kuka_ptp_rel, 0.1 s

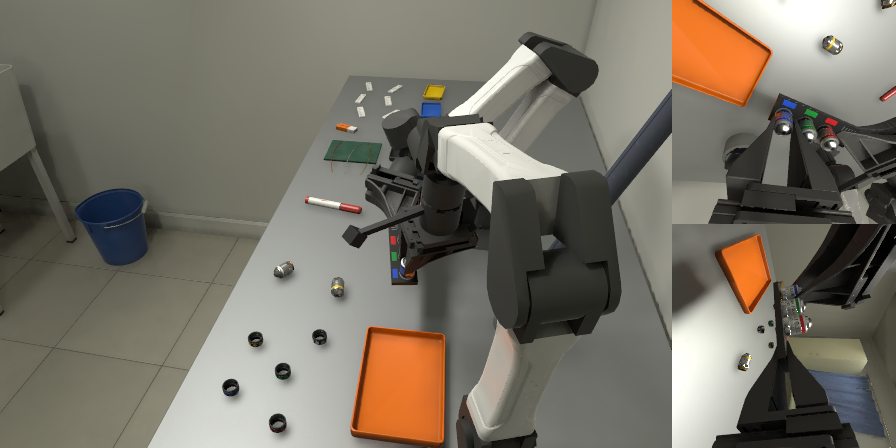R joints 20 -30 164 -22 37 66, 222 -69 134, 25 94 -23, -4 24 97, 7. L joints 68 -7 107 66 87 -88, 202 35 142, 4 -24 -97, 39 -89 24, 23. Camera 153 681 687, 19 -79 -59, -98 -22 -3

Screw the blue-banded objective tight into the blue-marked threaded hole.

R: GRIP(0.0)
L: PTP_REL {A1 -0.13, A2 -1.10, A3 1.03, A4 0.00, A5 -0.12, A6 -7.01}
L: GRIP(37.8)
